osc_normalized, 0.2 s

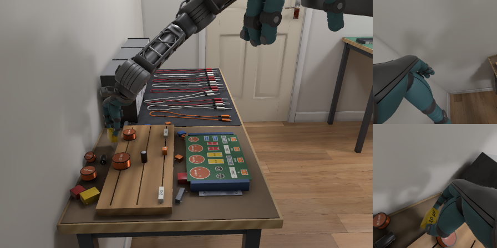R 549 -375 64, 13 3 -99, 16 -99 -1, 22, tips 15 21 124, 15 72 125, 6 44 68, -10 40 60. L 449 242 459, 0 0 -100, -100 0 0, 96, tips 15 12 123, 21 -106 124, 4 -106 125, -13 -107 122. Base. Camera 702 497 514, -38 -81 -45, -90 43 -1

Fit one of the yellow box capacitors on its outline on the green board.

[0.001, -0.001, 0.005, 0.000, 0.000, 0.000, 0.86, 0.000, 0.000, 0.000, 0.000, 0.000, 0.000, 0.000, 0.000, -0.012, 0.000, 0.006, -0.006, 0.000, 0.000, 0.000, 0.000, 0.000, 0.000, -1.00, 0.000, 0.000, 0.000, 0.000, 0.000, 0.000, 0.000, 0.000, 0.000, 0.000, 0.000, 0.000, 0.000, 0.000, 0.000]
